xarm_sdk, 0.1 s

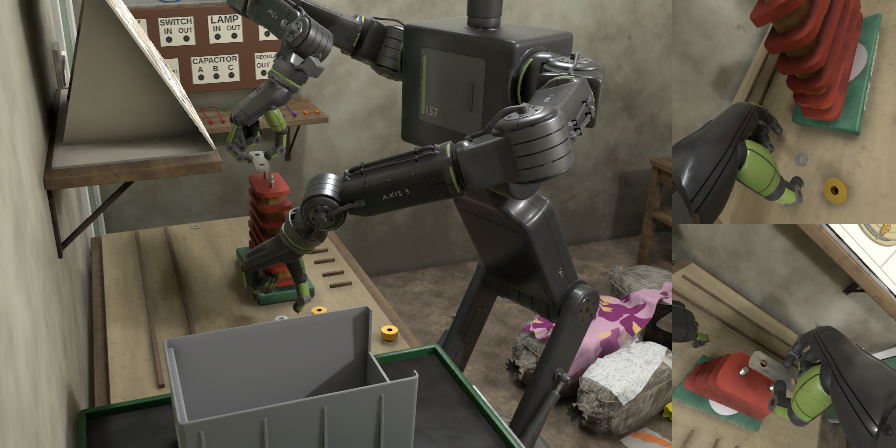R 469 -92 225, -1 4 -100, 93 -36 -2, 10, tips 19 29 108, 18 63 109, 6 46 63, -10 43 55, -22 42 50. L 543 64 47, -1 0 -100, -42 91 0, 43, tips 15 -7 120, 15 -85 119, 6 -44 74, -10 -40 66, -21 -39 59. Base. Camera 1092 956 630, -55 -73 -40, -80 61 -1
right.set_servo_cartesian([469.1, -92.3, 224.9, -178.7, -2.0, 68.7])
right.set_gripper_position(91)
right.move_thumb(18.7, 28.9, 107.5)
right.move_index(18.3, 62.8, 108.9)
right.move_middle(6.1, 45.6, 62.8)
right.move_ring(-10.0, 42.8, 55.4)
right.move_little(-22.2, 41.9, 50.2)
left.set_servo_cartesian([543.0, 64.0, 46.8, 179.9, -0.3, -155.4])
left.set_gripper_position(377)
left.move_thumb(15.0, -6.7, 119.8)
left.move_index(14.9, -84.9, 119.2)
left.move_middle(6.0, -43.7, 74.3)
left.move_ring(-9.8, -40.4, 66.4)
left.move_little(-21.1, -39.2, 59.4)
base.move(0.0, 0.0, 0.0)

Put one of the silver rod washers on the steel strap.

right.set_servo_cartesian([464.9, -79.3, 220.4, -178.1, -3.3, 70.2])
right.set_gripper_position(0)
right.move_thumb(19.7, 48.0, 97.2)
right.move_index(22.1, 43.1, 96.9)
right.move_middle(6.1, 45.6, 62.9)
right.move_ring(-10.2, 42.6, 54.8)
right.move_little(-21.8, 42.6, 50.5)
left.set_servo_cartesian([543.0, 64.1, 46.8, 179.8, -0.2, -155.4])
left.set_gripper_position(250)
left.move_thumb(16.5, -18.0, 106.5)
left.move_index(16.5, -73.9, 107.7)
left.move_middle(6.0, -43.5, 74.6)
left.move_ring(-9.8, -39.9, 66.7)
left.move_little(-21.1, -39.3, 59.4)
base.move(0.0, 0.2, 0.0)
